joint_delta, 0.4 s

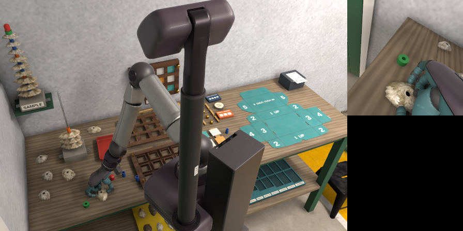R joints 6 70 23 106 -95 -16 31, 404 214 -3, -20 6 -98, 35 94 -2, 29, tips 16 17 107, 16 78 107, 6 44 69, -10 40 62, -21 40 56. Torso joints 810. Base. Camera -425 540 1152, 57 -52 -64, -67 -74 1

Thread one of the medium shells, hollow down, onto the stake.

R509491509510515503491485t500511497i502488497m500500496r500501497l500501497 B500500500
